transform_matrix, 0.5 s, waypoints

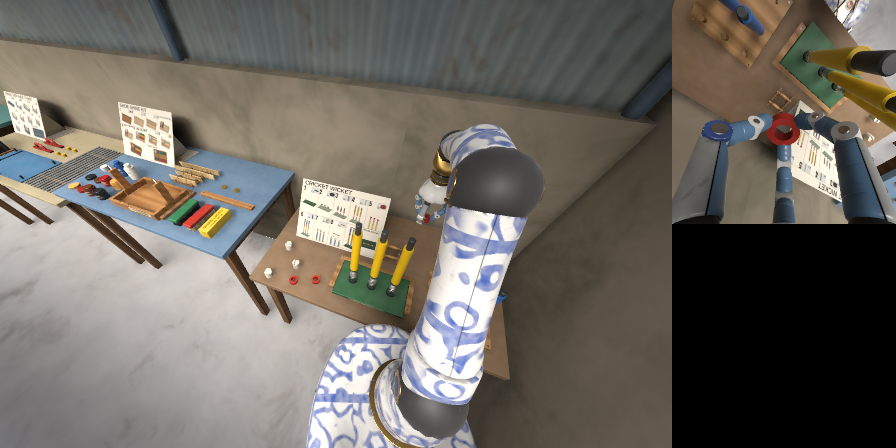R 533 -127 384, 1 0 -100, 17 99 0, 30, tips 0 -23 146, 19 11 146, -21 12 146. Base. Camera 19 153 919, 66 2 -75, 2 -100 0
matrix: -0.986 0.168 0.008 0.533 0.168 0.986 -0.001 -0.127 -0.008 0.001 -1.000 0.384; gripper: 0.030; thumb: 0.000 -0.023 0.146; index: 0.019 0.011 0.146; middle: -0.021 0.012 0.146
base: 0.000 0.000 0.000

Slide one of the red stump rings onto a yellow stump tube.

matrix: -0.986 0.168 -0.002 0.470 0.168 0.986 0.002 -0.072 0.002 0.002 -1.000 0.450; gripper: 0.016; thumb: 0.000 -0.002 0.136; index: -0.008 -0.004 0.128; middle: 0.006 -0.003 0.129
